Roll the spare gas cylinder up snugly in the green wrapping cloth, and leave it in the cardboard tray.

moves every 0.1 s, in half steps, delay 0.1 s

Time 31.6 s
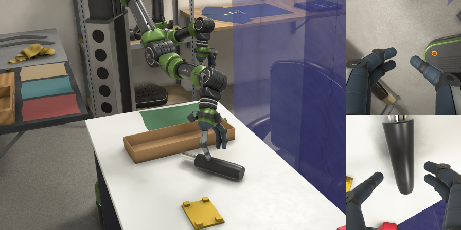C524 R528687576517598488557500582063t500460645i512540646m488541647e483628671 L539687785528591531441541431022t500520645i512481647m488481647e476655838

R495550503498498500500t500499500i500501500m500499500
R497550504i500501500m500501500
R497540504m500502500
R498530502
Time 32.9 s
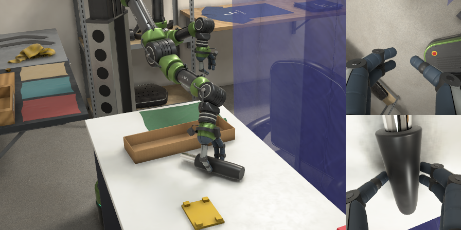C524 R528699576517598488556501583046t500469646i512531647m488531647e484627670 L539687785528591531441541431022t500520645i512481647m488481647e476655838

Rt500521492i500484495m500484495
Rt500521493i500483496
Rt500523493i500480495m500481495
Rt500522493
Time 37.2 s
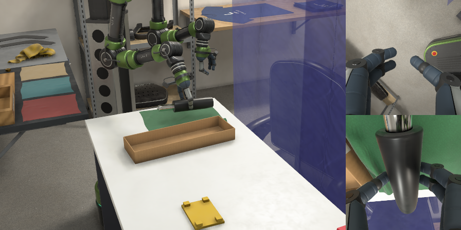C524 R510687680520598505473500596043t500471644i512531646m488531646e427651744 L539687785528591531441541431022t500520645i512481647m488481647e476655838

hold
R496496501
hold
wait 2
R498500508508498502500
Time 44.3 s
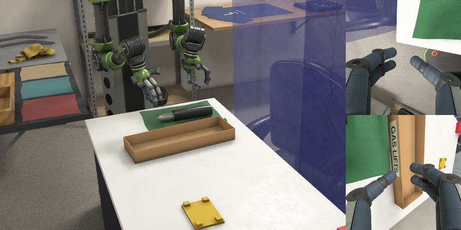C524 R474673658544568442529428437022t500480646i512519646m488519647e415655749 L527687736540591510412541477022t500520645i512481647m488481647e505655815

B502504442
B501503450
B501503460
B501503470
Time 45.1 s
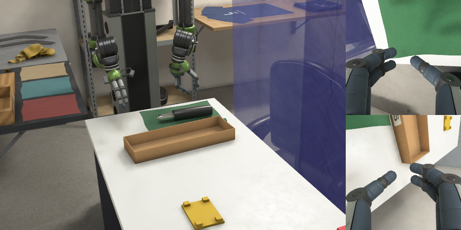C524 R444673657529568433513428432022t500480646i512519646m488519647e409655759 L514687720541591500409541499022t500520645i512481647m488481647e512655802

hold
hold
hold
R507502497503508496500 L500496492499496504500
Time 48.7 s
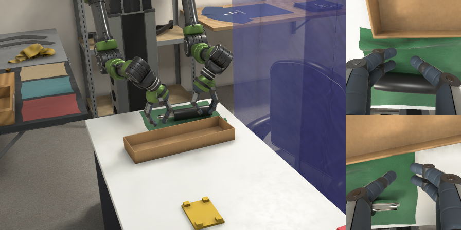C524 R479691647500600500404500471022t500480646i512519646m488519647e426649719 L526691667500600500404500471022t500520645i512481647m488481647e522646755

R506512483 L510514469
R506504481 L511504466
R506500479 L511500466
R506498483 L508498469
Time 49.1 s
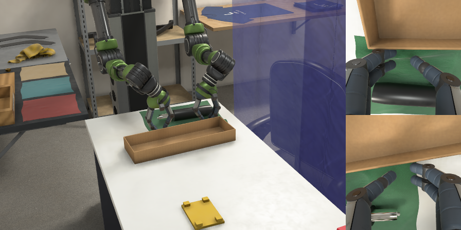C524 R480695644500600500404500471022t500480646i512519646m488519647e427648717 L528695662500600500404500471022t500520645i512481647m488481647e523643751

R502496488 L507496477
R500490500 L503488495
R498480512 L504480509
R496470518 L518472522
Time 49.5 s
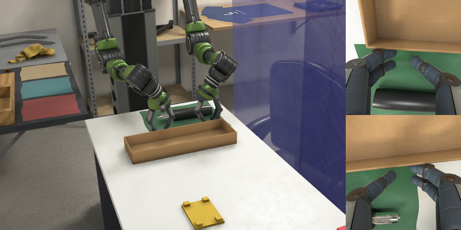C524 R481695641500600500404500471022t500480646i512519646m488519647e428647715 L529695657500600500404500471022t500520645i512481647m488481647e524641747

R498466520 L537466528
R500464518 L558462528
R501466516 L566464528
R501470515 L560470525
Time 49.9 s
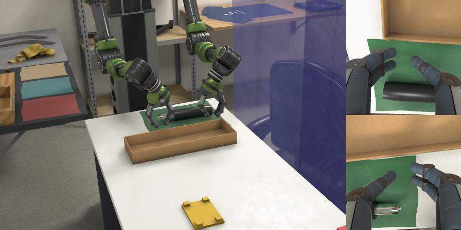C524 R481690644500600500404500471022t500480646i512519646m488519647e427648716 L534690661500600499404500471022t500520645i512481647m488481647e526642749

R502476513 L547476520
R500484508 L528484512
hold
hold
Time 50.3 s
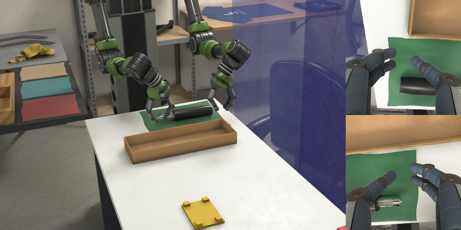C524 R481685646500600500404500471022t500480646i512519646m488519647e427648717 L543685665500600500404499471022t500520645i512481647m488481647e529642750

hold
R500508500 L500508502
R500518498 L500520502
R501534496 L502536500
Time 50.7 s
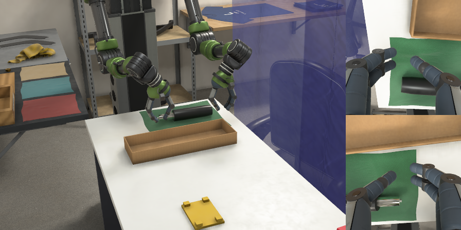C524 R481686646500600500404500471022t500480646i512519646m488519647e427648717 L544686665500600500404500471022t500520645i512481647m488481647e530641750

R501544494 L502546498500500498500
R501550494 L504552499
R499552494500502500500 L502550498
R499548496 L502546500
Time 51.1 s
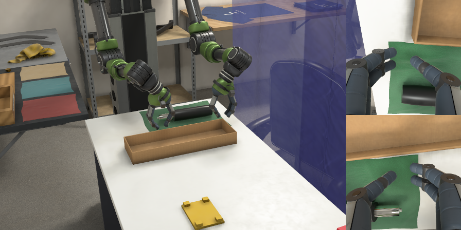C524 R481694645500600500404500471022t500480646i512519646m488519647e427648717 L545694664500600500404500471022t500520645i512481647m488481647e530642750

R498542500 L500542502
R500532502 L500534502
R500524502t500504500i500497501m500496500 L500524502t500496500i500505500m500505500
R502514502t500505500i500496501m500495500 L498512502t500495500
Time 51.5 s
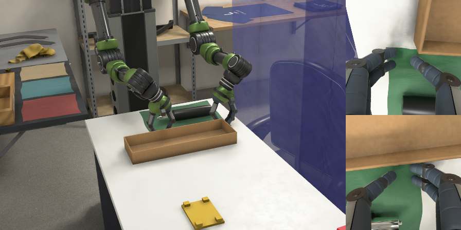C524 R481701644500600500404500472022t500480646i512519646m488519647e427648717 L545701664500600500404500471022t500520645i512481647m488481647e530641750

R504506503t500505500i500495500m500495500 L496504501t500495500i500506500m500506500
R504500503t500505500i500494500m500495500 L494500501t500495500i500506500m500506500
R505498503t500505500i500494500m500495500 L494498499t500495500i500506500m500506500
R505498503t500505500i500495500m500495500 L494498499t500495500i500506500m500506500
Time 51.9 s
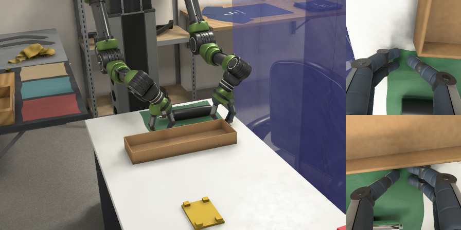C524 R482703644500600500404500472009t500486646i512513647m488513647e427648717 L544703664500600500404501471009t500514646i512488647m488488647e530641750

R505498503t500505500i500494500m500495500 L494498499t500495500i500506500m500506500
R505498503t500505500i500494500m500495500 L494498501t500495500i500505500m500505500
R505498503t500503500i500497500m500497500 L494498501t500499499i500502499m500502499
R505498503t500506497i500495498m500495498 L494498501t500493497i500506497m500506497
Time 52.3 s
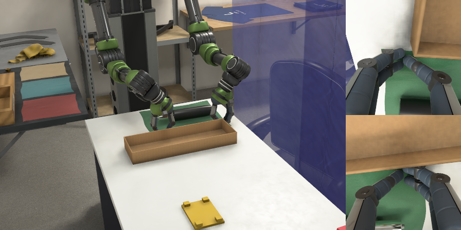C524 R483702645500600500404500472000t500492646i512506647m488507647e427648717 L543703664501600500404501471000t500508646i512494647m488494647e529641750

R504498503t500514493i500489495m500489495 L494498501t500486493i500512495m500512495
Rt500520489i500484492m500484492 Lt500480489i500516492m500516492
Rt500517490m500486493 Lt500486493i500511495m500511495
Rt500510495i500491496m500492496 Lt500494497i500505497m500505497
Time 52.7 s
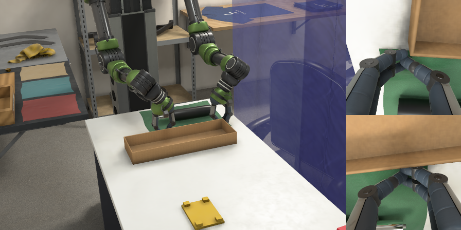C524 R484702645500600500404500472000t500499643i512503646m488503645e428648717 L542702663501600500404501471000t500503643i512498645m488498645e529642750

Rt500502499i500497499m500497499 Lt500501500i500499500m500499500
Rt500497501i500501500m500501500 Lt500502501
hold
Rt500495501i500504500m500504501 Lt500504501i500496501m500496501
R498496502t500489501i500511501m500511501 L502498502t500511501i500489501m500489501
R496496501t500485501i500515501m500514501 L504496503t500514501i500486501m500486501
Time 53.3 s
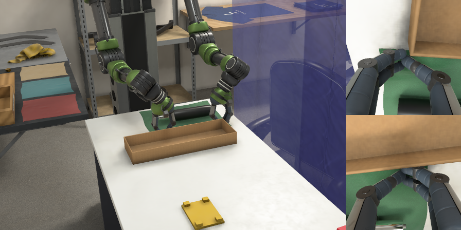C524 R484702645500600500404500472000t500494644i512506646m488506646e428648717 L542702663500600500404500471000t500507644i512495646m488495646e529642750

R494494501t500488501m500512501 L505494503t500511500i500488500m500488500
R492492500m500507500 L507492504t500506500i500493500m500493500
R492492500i500502500m500502500 L507492504
R492492500 L507492504
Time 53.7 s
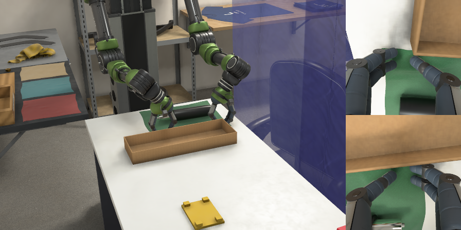C524 R483702645500600500404500472022t500480645i512519647m488519647e427648717 L544702664500600500404500471021t500520645i512482646m488482646e529642750

R492492498 L505492503
L504492503
R496496501 L504494503
R498496502
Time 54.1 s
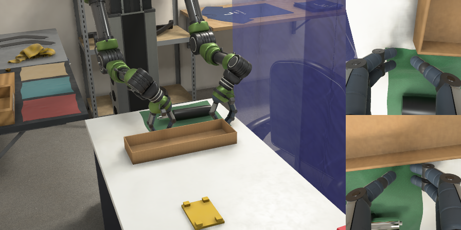C524 R482701644500600500404500472022t500480645i512519647m488519647e427648717 L545701664500600500404500471022t500520645i512481647m488481647e530641750

R498498502
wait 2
R500496502 L498496502
R500494502 L498494502
R500490502 L500490502
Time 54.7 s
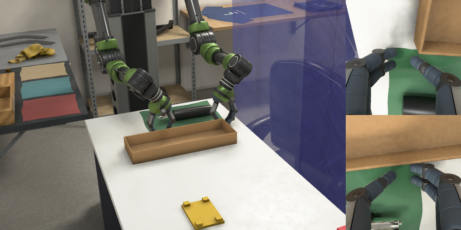C524 R481700644500600500404500472022t500480645i512519647m488519647e427648717 L545700664500600500404500471022t500520645i512481647m488481647e530641750

R500488502 L499488504
R500488502 L500488502
hold
R500506502 L500506502
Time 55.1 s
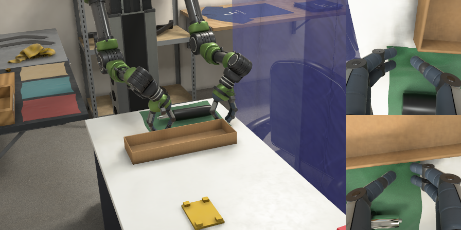C524 R481699644500600500404500472022t500480645i512519647m488519647e427648717 L545699664501600500404500471022t500520645i512481647m488481647e530642750

R500520502 L500520502
R500524502 L500526502
R500522502t500504500i500495500m500496500 L500522502t500497500i500504500m500504500
Rt500505500i500494500m500495500 L498512502t500496500i500505500m500505500
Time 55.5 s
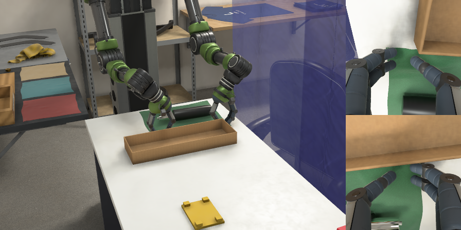C524 R481701644500600500404500472022t500480645i512519647m488519647e427648717 L545701664500600500404500471022t500520645i512481647m488481647e530641750

R502506502t500505500i500494500m500495500 L496504501i500505500m500505500
R504500503t500505500i500494500m500495500 L494500501t500496500i500505500m500505500
R505500505t500505500i500494500m500495500 L494500501t500496500i500505500m500505500
R505500503t500505500i500494500m500495500 L494500499t500496500i500505500m500505500
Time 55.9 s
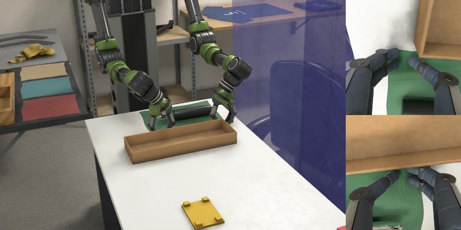C524 R482703644500600500404500472011t500485646i512512647m488513647e427648717 L544703664501600500404500471013t500516645i512487647m488486647e530641750

R505500503t500505500i500494500m500495500 L494500499t500496500i500505500m500505500
R505500503t500505500i500494500m500494500 L492500500t500496500i500505500m500505500
R505502503t500506500i500493500m500494500 L492500500t500496500i500505500m500505500
R505502503t500507500i500497499m500494500 L494500501t500496500i500505500m500505500
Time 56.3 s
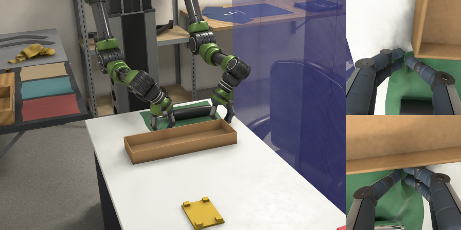C524 R483703645500600500404500472001t500489646i512508648m488508647e427648717 L543703664501600500404500471002t500511645i512492647m488492647e529641749

R504502503t500507499m500494499 L496500499t500496500i500505500m500505500
Rt500506498i500494498m500496498 Lt500496500i500505500m500505500
Rt500514492i500486494m500489494 L498500502t500495500
Rt500521487i500479490m500482490 Lt500494500
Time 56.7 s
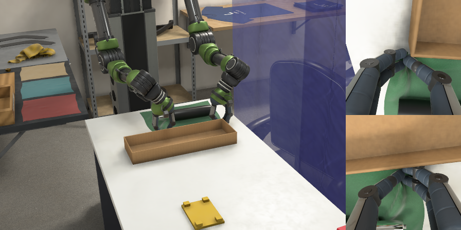C524 R484703645500600500404500472000t500494647i512506648m488504648e428648717 L543703663501600500404500471000t500508646i512497647m488497647e529641749

Rt500523486i500478489m500481490 Lt500493499
L500502502t500490495i500509496m500509496
Lt500482490i500516492m500516492
Lt500476485i500522488m500521488
Lm500519489
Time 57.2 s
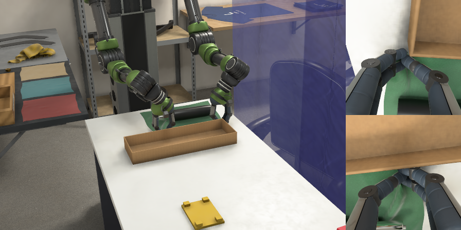C524 R484703645500600500404500472000t500497644i512500646m488503646e428648717 L542703663500600500404500471000t500504645i512498647m488499647e529641749

R500494502 L500496502i500520489
R499482504 L499484504t500479487
R498464508 L498468510
R495446513 L495448513
R493432523 L493436523
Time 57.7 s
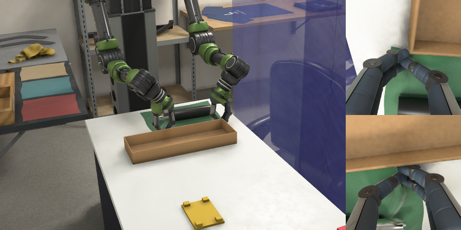C524 R484701645500600500404500472000t500497644i512500646m488503647e428648718 L542701664500600500404500471000t500502644i512500647m488500646e529642750

R489426533 L490428531
R488432536 L491432535
R491444533 L492444531
R493460523 L493464523t500503502i500496500m500496501
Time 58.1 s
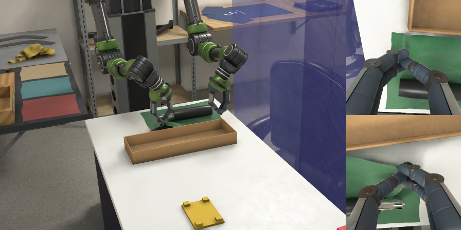C524 R482689650500600499404500472000t500497644i512500646m488503647e426650721 L541689668501600500404500471000t500502644i512500647m488500646e527644754

L496480511
R499492506 Lm500497500
L500498502
Lt500501500
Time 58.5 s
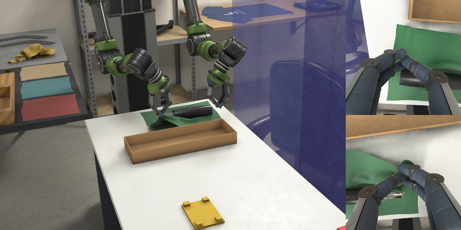C524 R481684653500600500404500472000t500497644i512500646m488503647e426650722 L540685671501600500404501471000t500504645i512496647m488497647e527645755

hold
hold
Lt500501500
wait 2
Lt500500499
Lt500499500
Li500501499m500501499
hold
Lt500501500m500500499
hold
Lt500500499
Lm500501500
L498502500t500501500i500500499m500499500
L499510496t500508501i500493500m500493501
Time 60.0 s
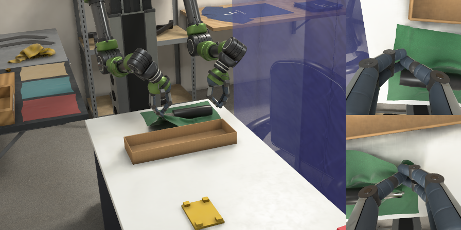C524 R482684653500600500404500472000t500497644i512500646m488503647e426650722 L540685671500600500404500471000t500504644i512496646m488496646e527645755

L498522487t500515502i500486501m500486501
L498534481t500516501i500485501m500485501
L499542475m500490500
L499544473t500504500i500495500
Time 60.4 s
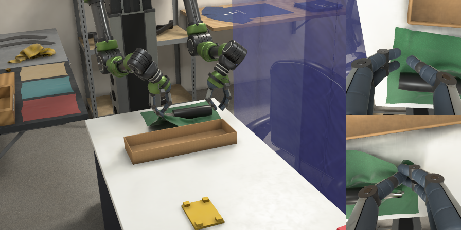C524 R482684653500600500404500472000t500497644i512500646m488503647e426650722 L540688669500600500404500471014t500517645i512485647m488485647e527644754

L499544473
L498544479
L497542485
L497538493m500501500
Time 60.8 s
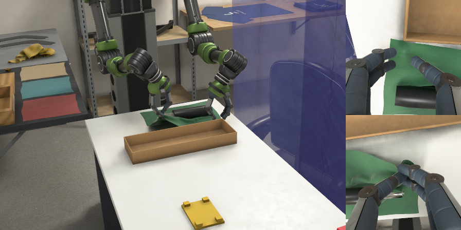C524 R482684653500600500404500472000t500497644i512500646m488503647e426650722 L540696664500600500404501471023t500521645i512481647m488480647e528642751

L498534498
L500526500
L500518502t500495500i500505500m500505500
L498508502
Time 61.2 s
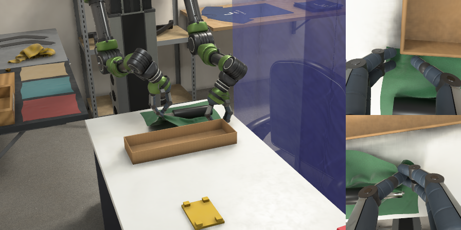C524 R482684653500600500404500472000t500497644i512500646m488503647e426650722 L540703663500600500404501471023t500521645i512481647m488481646e528642749

L496506501i500505500m500505500
L494506501t500496500i500505500m500505500
L494504501t500496500i500505500m500504500
L494504501i500504500m500504500
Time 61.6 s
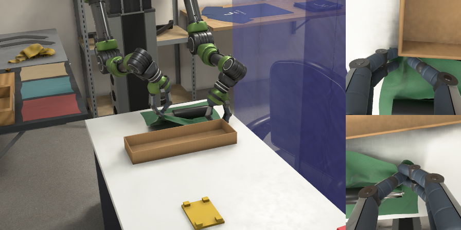C524 R481684653500600500404500472000t500497644i512500646m488503647e426650722 L539703662500600500404500471011t500515645i512486646m488487646e528641749

L493504503t500497500i500504500m500504500
L493504503t500497501i500504501m500504501
L493504503t500497501i500504501m500504501
L493504503t500497500i500504500m500504500
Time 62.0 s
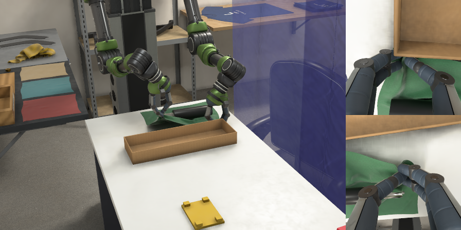C524 R482684653500600500404500472000t500497644i512500646m488503647e426650722 L538703662501600500404500471001t500510645i512492646m488492646e527642749

Lt500496500i500505500m500505500
Lt500496500i500505500m500505500
Lt500498500i500505500m500505500
Lt500491496i500508496m500508496
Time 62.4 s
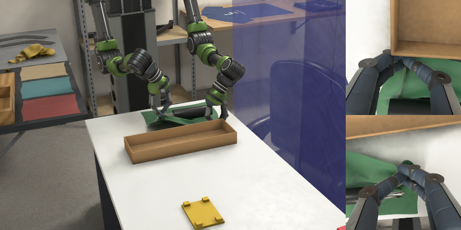C524 R482684653500600500404500472000t500497644i512500646m488503647e426650722 L538703662501600500404501471000t500508646i512495647m488495647e527642749

Lt500482490i500515492m500514492
Lt500475486i500520489m500519489
hold
Lt500477487i500519490
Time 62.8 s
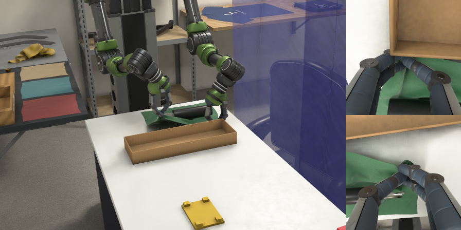C524 R481684653500600500404500472000t500497644i512500646m488503647e426650722 L538703662501600500404500471000t500506645i512497647m488497646e527642749

L499504504
L501494506
L504482509
L507462514
L508444520
L506430532
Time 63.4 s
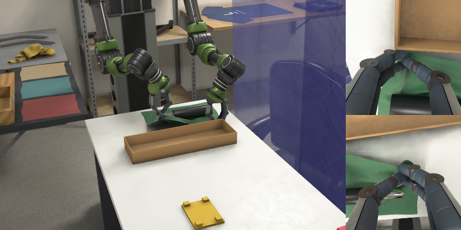C524 R482684652500600500404500472000t500497644i512500646m488503647e426650722 L538699663500600500404500471000t500506645i512497647m488497646e527642750

L504426540
L504434540
L503450533
L502468521
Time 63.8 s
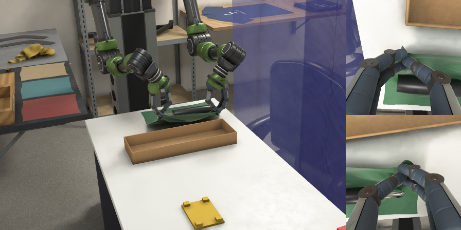C524 R482684653500600500404500472000t500497644i512500646m488503647e426650722 L539688669501600499404500471000t500506645i512497647m488497646e527645755

hold
hold
hold
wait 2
R495490515 L497492514
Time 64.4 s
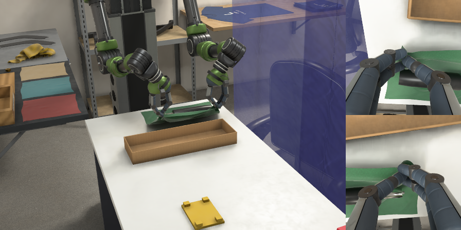C524 R482684653500600500404500472000t500497644i512500646m488503647e426650722 L539685671501600500404500471000t500506645i512497647m488497646e526645756

R490482531 L494484527
R483470552 L492474547
R480464569 L490468561
R477472581 L487476573
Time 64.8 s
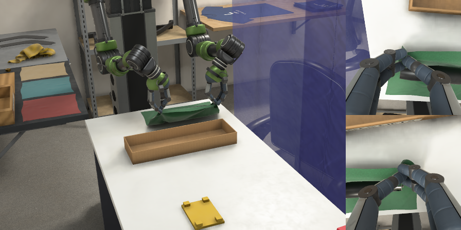C524 R480681658500600500404500472000t500497644i512500646m488503647e424651725 L539682676500600500404500471000t500506645i512497647m488497646e526647759

R475484585 L484488576
R475502583502500500500 L480502576
R477516581 L481514574
R478530577 L482526568
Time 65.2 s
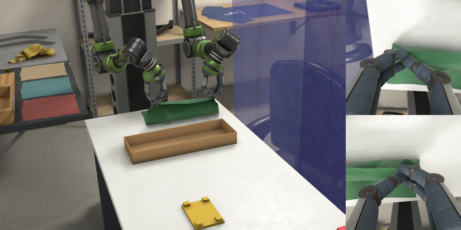C524 R476678672500600500404500472000t500497644i512500646m488503647e419654736 L536680689501600500404500471000t500506645i512497647m488497646e522651769

R480540569 L483536562
R484552558 L485544552
R486558548 L487548542
R491554535 L492546531
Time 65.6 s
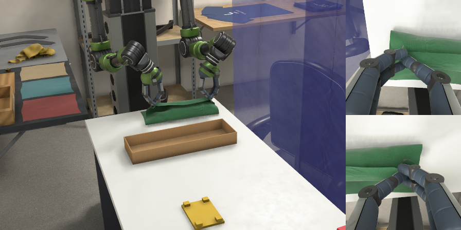C524 R473686684500600500404500472000t500497644i512500646m488503647e413656747 L533687699500600500404500471000t500506645i512497647m488497646e518654780

R491542523t500519488i500484490 L496536522t500478487i500518490
R493526513t500511493i500492494m500490494 L499522514t500486492i500510494m500510494
R493512505t500495499i500507499m500505498 L502512509t500501498i500496498m500495498
R494504501t500484502i500511500m500512500 L507510506t500512501i500488500m500485501
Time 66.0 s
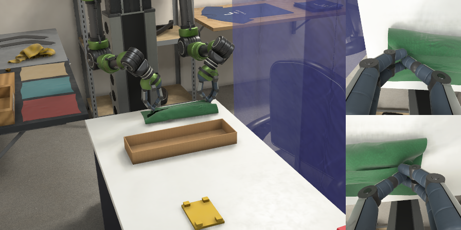C524 R471693688500600500404500472000t500497644i512501646m488502646e409655753 L532692703500600500404500471000t500506644i512497646m488497646e516655785

R493500496t500484502i500516501m500514501 L510508502t500515502i500485501m500485501
R492498498i500514502m500513502 L508506502t500517503i500486501m500486501
R492496498i500509501 L505504503t500516504i500493501m500494501
R493486503t500498500 L501496506t500516503m500498500
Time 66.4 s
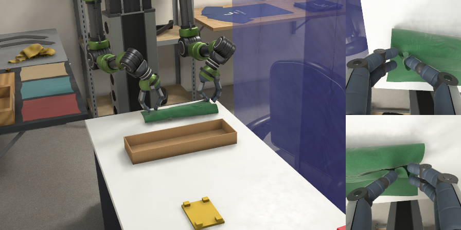C524 R470693687500600500404500472018t500481645i512516647m488517647e409655754 L534692703500600500404500471015t500514643i512482646m488481646e516655785

R494474507 L498486508t500515504
R495452513 L494468509i500501500
R492434517 L492448509t500503501
R490426520 L480446500t500494500
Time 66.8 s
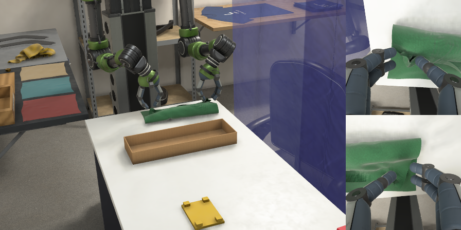C524 R469688688500600500404500472022t500480645i512519647m488519647e409656754 L534689704500600500404500471031t500529647i512481647m488481646e516655785

R486430520 L466454485500502500500t500492499
R487446516 L448476463t500493499
R490464510 L436492444
R495480505 L426504432
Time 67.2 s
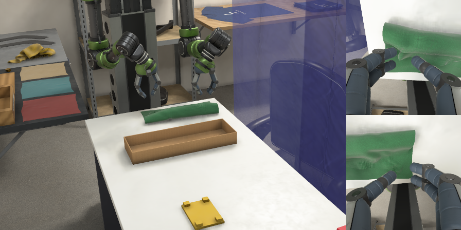C524 R467677691500600500404500472022t500480645i512519647m488519647e409655754 L527682700501600500404501472024t500521646i512481647m488481646e517655783

L423508429500502500500
L423508429
L427508436
L441506447
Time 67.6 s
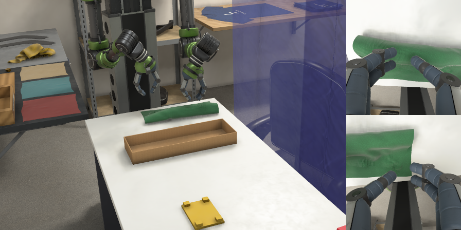C524 R467675692500600500404500472022t500480645i512519647m488519647e409656753 L514684688501600501404501473023t500521646i512481647m488481646e516653774

L459504463
L477500481
L491500494
hold
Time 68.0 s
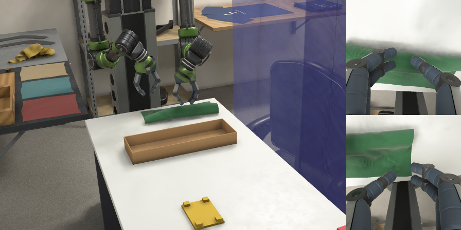C524 R467675691500600500404500472022t500480645i512519647m488519647e409655753 L507684681501600501404501473023t500521646i512481647m488481646e515651769

hold
hold
hold
L494502521500502500500
L489506545
